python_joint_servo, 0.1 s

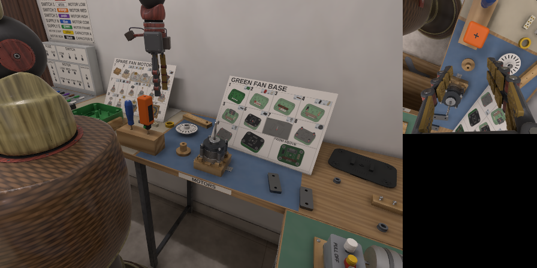R joints 17 -13 36 116 -1 41 54, 396 -112 266, 0 -1 -100, 94 34 0, 64. Torso joints 287. Base. Camera -242 -489 484, 83 28 -48, 33 -94 3
arm.servo_j([0.292, -0.229, 0.622, 2.025, -0.015, 0.714, 0.946])
arm.gripper.move(0.064)
torso.move(0.287)
base.move(0.000, 0.000, 0.000)

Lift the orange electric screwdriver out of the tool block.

arm.servo_j([0.212, -0.262, 0.612, 2.053, 0.007, 0.735, 1.177])
